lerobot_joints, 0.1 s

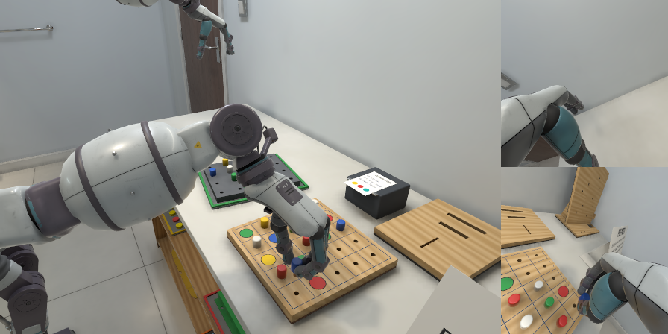R joints 10 40 24 90 7 -84 58, 495 -799 103, 1 1 -100, 19 -98 -1, 10, tips 21 42 152, 33 71 154, 9 74 155. L joints 102 22 -95 76 59 -65 63, 879 -3 340, 0 0 -100, -100 0 0, 119, tips 22 14 152, 30 -130 154, 6 -130 154. Torso joints 548. Camera 174 -1078 512, 55 69 -47, 77 -64 -3
{"right_j1.pos": 10.0, "right_j2.pos": 40.3, "right_j3.pos": 24.1, "right_j4.pos": 90.2, "right_j5.pos": 7.2, "right_j6.pos": -84.5, "right_j7.pos": 58.1, "right_grip.pos": 8, "right_thumb_x.pos": 21.3, "right_thumb_y.pos": 42.2, "right_thumb_z.pos": 152.4, "right_index_x.pos": 33.1, "right_index_y.pos": 71.0, "right_index_z.pos": 153.8, "right_middle_x.pos": 9.2, "right_middle_y.pos": 73.6, "right_middle_z.pos": 154.6, "left_j1.pos": 101.7, "left_j2.pos": 21.8, "left_j3.pos": -95.2, "left_j4.pos": 76.5, "left_j5.pos": 58.8, "left_j6.pos": -65.4, "left_j7.pos": 63.2, "left_grip.pos": 100, "left_thumb_x.pos": 21.5, "left_thumb_y.pos": 13.5, "left_thumb_z.pos": 151.9, "left_index_x.pos": 29.9, "left_index_y.pos": -129.7, "left_index_z.pos": 153.6, "left_middle_x.pos": 5.8, "left_middle_y.pos": -130.2, "left_middle_z.pos": 154.5, "t1.pos": 548.5}

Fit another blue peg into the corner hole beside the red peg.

{"right_j1.pos": 9.9, "right_j2.pos": 40.2, "right_j3.pos": 23.9, "right_j4.pos": 88.9, "right_j5.pos": 6.6, "right_j6.pos": -83.3, "right_j7.pos": 58.2, "right_grip.pos": 0, "right_thumb_x.pos": 21.3, "right_thumb_y.pos": 52.2, "right_thumb_z.pos": 149.4, "right_index_x.pos": 32.3, "right_index_y.pos": 67.2, "right_index_z.pos": 152.8, "right_middle_x.pos": 8.2, "right_middle_y.pos": 66.6, "right_middle_z.pos": 151.5, "left_j1.pos": 101.7, "left_j2.pos": 21.8, "left_j3.pos": -95.2, "left_j4.pos": 76.4, "left_j5.pos": 58.8, "left_j6.pos": -65.4, "left_j7.pos": 63.2, "left_grip.pos": 100, "left_thumb_x.pos": 21.5, "left_thumb_y.pos": 13.5, "left_thumb_z.pos": 151.9, "left_index_x.pos": 29.9, "left_index_y.pos": -129.7, "left_index_z.pos": 153.6, "left_middle_x.pos": 5.8, "left_middle_y.pos": -130.2, "left_middle_z.pos": 154.5, "t1.pos": 548.5}
